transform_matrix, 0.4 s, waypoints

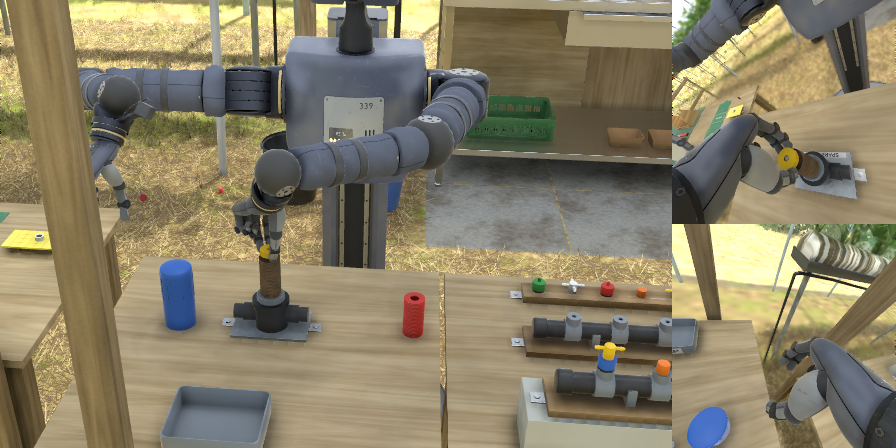R 489 -418 217, 20 24 -95, 77 -64 0, 56, tips 15 12 125, 24 82 125, 6 82 125, -10 40 66, -22 39 60. L 483 -137 166, 0 1 -100, 89 45 1, 26, tips 15 -25 125, 24 -66 125, 7 -66 126, -10 -40 65, -21 -39 59. Base. Camera 1762 42 930, -87 -4 -49, -5 100 0
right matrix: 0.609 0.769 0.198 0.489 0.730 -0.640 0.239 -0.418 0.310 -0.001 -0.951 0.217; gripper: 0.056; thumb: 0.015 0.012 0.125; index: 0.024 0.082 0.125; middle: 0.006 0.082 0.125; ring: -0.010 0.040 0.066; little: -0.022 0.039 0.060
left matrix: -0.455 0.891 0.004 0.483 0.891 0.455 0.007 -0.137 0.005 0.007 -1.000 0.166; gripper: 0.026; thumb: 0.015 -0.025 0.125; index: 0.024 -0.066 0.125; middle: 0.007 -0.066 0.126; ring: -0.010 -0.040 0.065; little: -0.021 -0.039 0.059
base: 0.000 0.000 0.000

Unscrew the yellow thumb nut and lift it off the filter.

right matrix: 0.609 0.769 0.197 0.490 0.731 -0.640 0.238 -0.418 0.309 -0.001 -0.951 0.217; thumb: 0.015 0.011 0.125; index: 0.024 0.083 0.125; little: -0.021 0.039 0.059
left matrix: -0.949 0.315 0.004 0.483 0.315 0.949 0.004 -0.136 -0.002 0.005 -1.000 0.166; gripper: 0.009; thumb: 0.017 -0.050 0.117; index: 0.023 -0.056 0.123; middle: 0.006 -0.054 0.121; ring: -0.010 -0.040 0.061; little: -0.020 -0.040 0.056
